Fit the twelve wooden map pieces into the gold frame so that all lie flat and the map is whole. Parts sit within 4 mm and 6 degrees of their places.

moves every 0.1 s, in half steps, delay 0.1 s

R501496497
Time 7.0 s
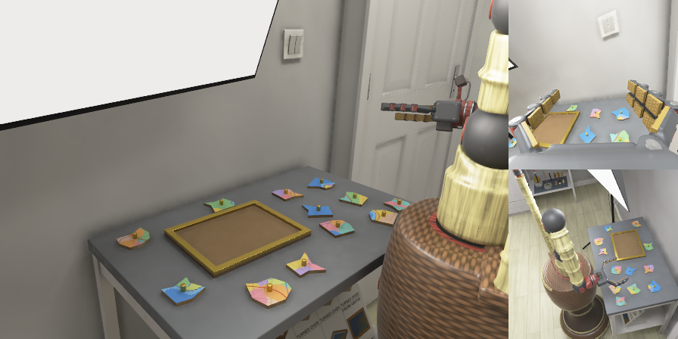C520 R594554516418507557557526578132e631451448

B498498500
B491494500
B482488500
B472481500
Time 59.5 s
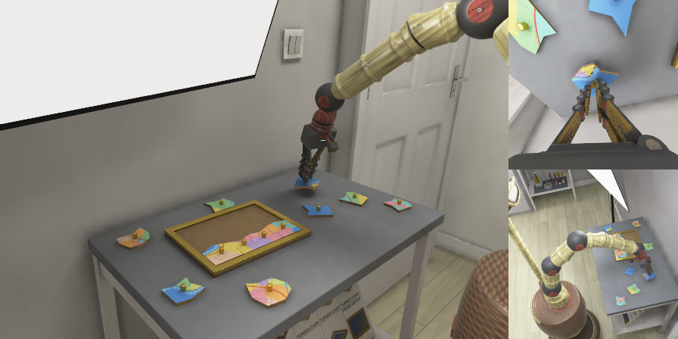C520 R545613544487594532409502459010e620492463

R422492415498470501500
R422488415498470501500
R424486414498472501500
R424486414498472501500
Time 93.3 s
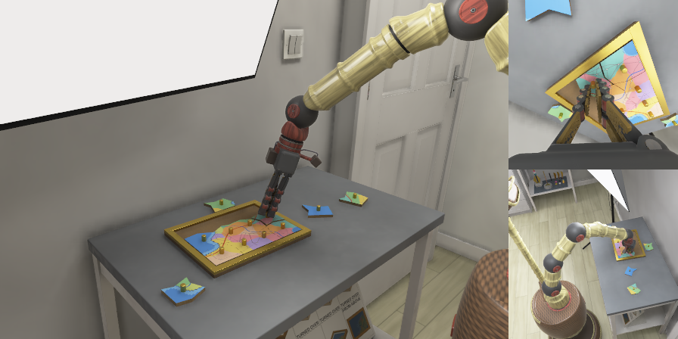C520 R513618495472596498505500400010e608492453

hold
hold
R502498499498500501514
hold
hold
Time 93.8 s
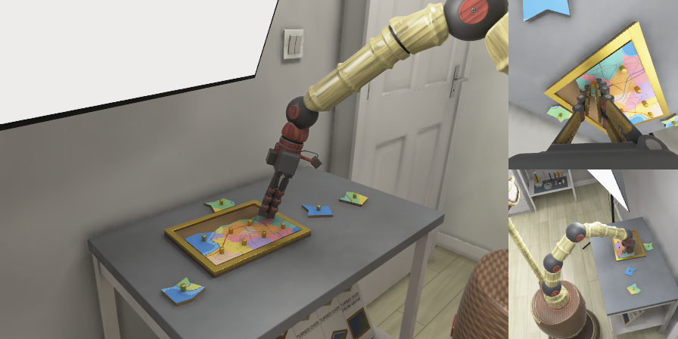C520 R513618495471596498505500400010e608492453

hold
hold
R503496501
hold
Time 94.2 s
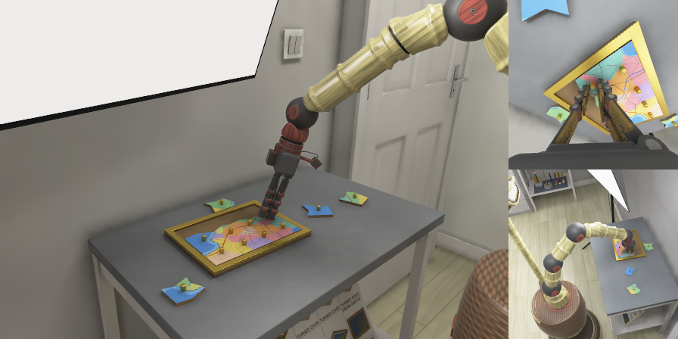C520 R513619494471596498505499400022e608493453

hold
R504486500
R503466501
R508454502500498500500
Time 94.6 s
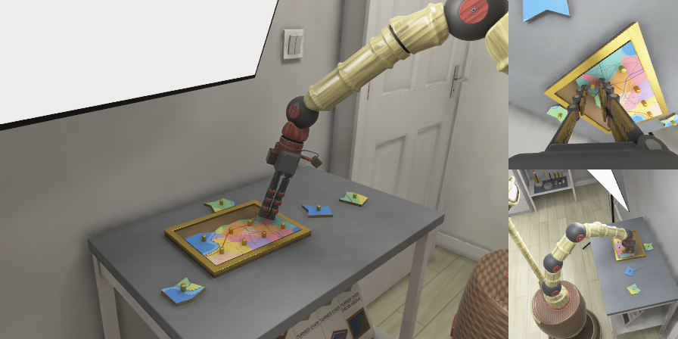C520 R513618494471596498505499400024e608492453

R515458506501492502500
R538474516499480507500
R566484530499462514500
R593496541496448518500
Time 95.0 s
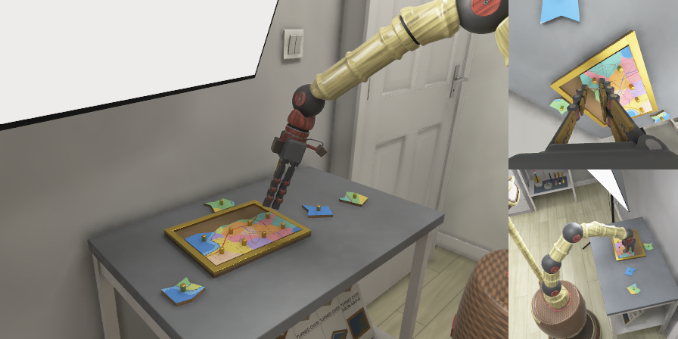C520 R518611496469595495514500401024e613489452

R601500543494444519500
R598506542492442518500
R596506543492440518500
R590506540491444516500
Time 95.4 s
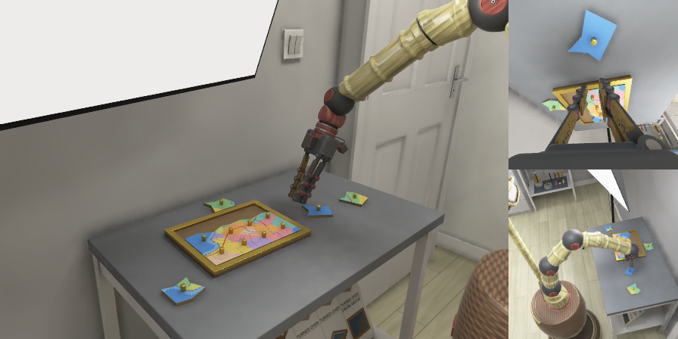C520 R537611505461589477551500414024e623488459

R580506534491452512500
R559508525493464508500
R537512514496476505500
R518510504498486501500
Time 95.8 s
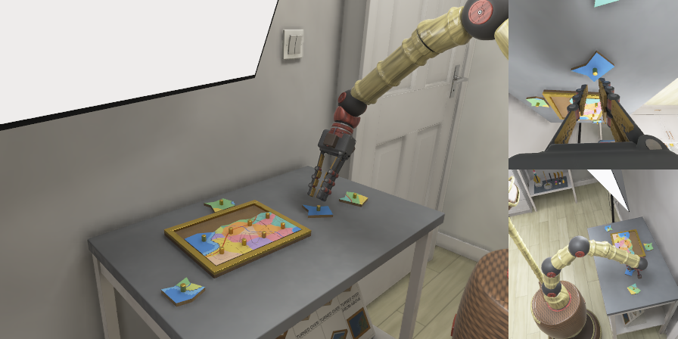C520 R551613511463584460574501433024e626493470

R508504498
hold
hold
R502496499
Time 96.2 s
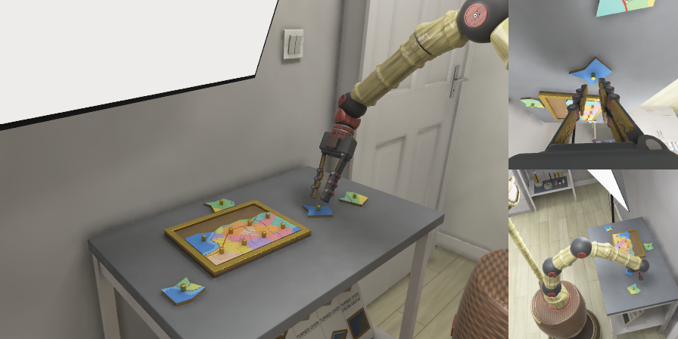C520 R552614512465584458577500436024e626494472

hold
hold
R499498498
R498498496
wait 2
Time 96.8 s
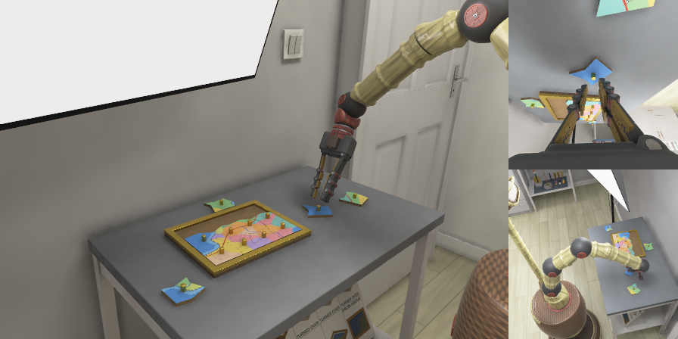C520 R552614512465584458577500436024e626494472

hold
R503506496
R504514495
R504522495
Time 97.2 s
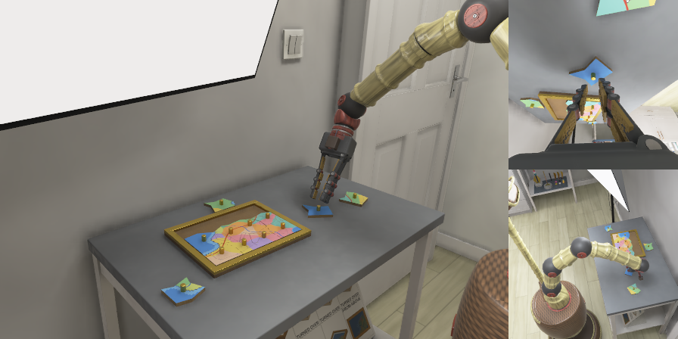C520 R552616511465584458577500436024e625495473

R502522499
R501516497
R501508497
hold
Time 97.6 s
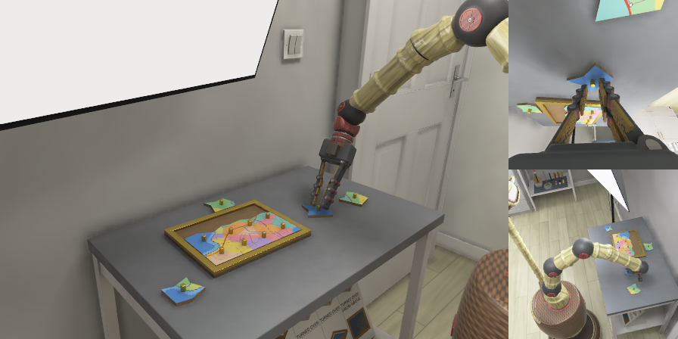C520 R552620511465584458577500436024e624496474

R502498499
hold
hold
R502496499500500500483
R501496497
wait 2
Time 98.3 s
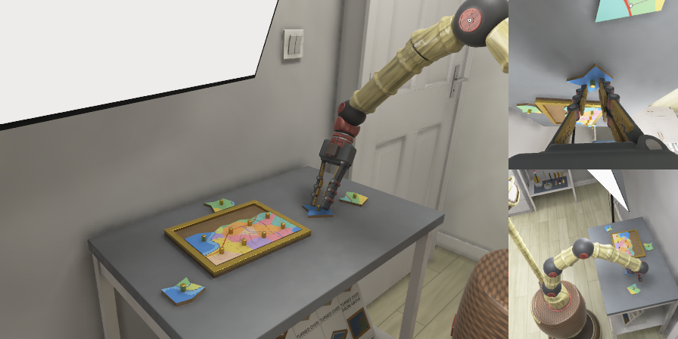C520 R552620511465584458577500436024e624497474

hold
hold
hold
hold
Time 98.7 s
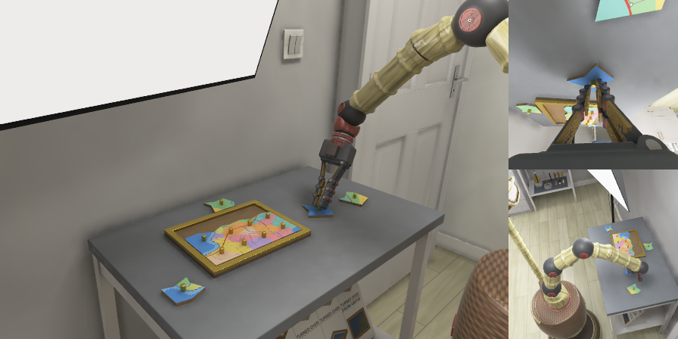C520 R552620511465584458577500436011e624497474

hold
hold
hold
hold
R502488499
